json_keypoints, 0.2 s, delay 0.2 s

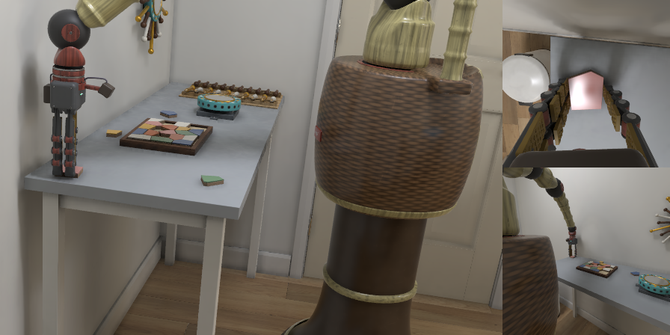R 787 169 26, 0 0 -100, -12 -99 0, 48. Base. Camera 601 1467 457, -15 -94 -30, -99 13 10
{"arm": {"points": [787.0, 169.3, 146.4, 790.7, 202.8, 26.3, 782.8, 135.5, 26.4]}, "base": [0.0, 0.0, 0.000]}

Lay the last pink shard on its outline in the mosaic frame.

{"arm": {"points": [786.9, 168.5, 163.2, 790.2, 200.7, 43.1, 782.9, 135.9, 43.3]}, "base": [0.0, 0.2, 0.000]}
